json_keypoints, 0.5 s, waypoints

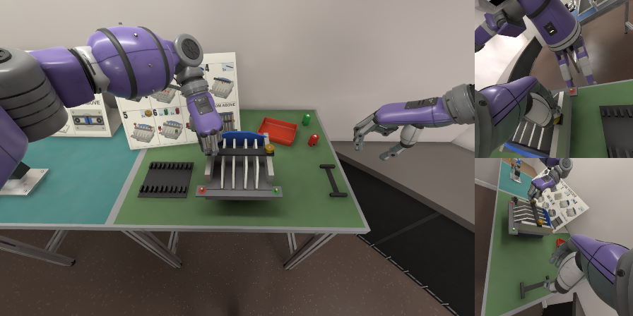R 440 -311 198, 0 0 -100, 66 75 0, 35, tips 15 21 125, 24 72 125, 6 72 125, -10 40 66. L 492 82 147, -1 0 -100, 87 50 -1, 0, tips 25 -50 117, 22 -54 123, 8 -61 124, -10 -43 56. Base. Head 0 50. Camera 157 1 503, 65 0 -76, 0 -100 0
{"right": {"points": [440.3, -310.9, 317.6, 422.3, -331.8, 197.5, 458.7, -289.9, 197.6], "thumb": [14.9, 21.4, 124.7], "index": [23.7, 71.7, 125.2], "middle": [5.9, 72.2, 125.1], "ring": [-9.8, 40.4, 66.1]}, "left": {"points": [493.9, 82.0, 267.1, 501.0, 86.6, 146.9, 483.7, 76.6, 147.2], "thumb": [25.2, -49.8, 116.8], "index": [21.7, -54.1, 123.0], "middle": [8.0, -61.2, 124.3], "ring": [-9.8, -42.8, 55.5]}, "base": [0.0, 0.0, 0.000], "head": [-0.001, 0.870]}

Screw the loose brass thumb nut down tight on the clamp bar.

{"right": {"points": [442.3, -312.1, 316.5, 423.8, -333.0, 196.5, 460.6, -290.7, 196.5], "thumb": [14.6, 21.3, 124.2], "ring": [-9.8, 40.4, 65.8]}, "left": {"points": [499.3, 77.1, 268.4, 509.8, 82.9, 148.4, 488.4, 70.4, 148.4], "thumb": [15.5, -30.0, 123.6], "index": [23.0, -64.8, 125.2], "middle": [6.0, -65.2, 124.8], "ring": [-9.9, -41.8, 62.6]}, "base": [0.0, -0.1, 0.000]}
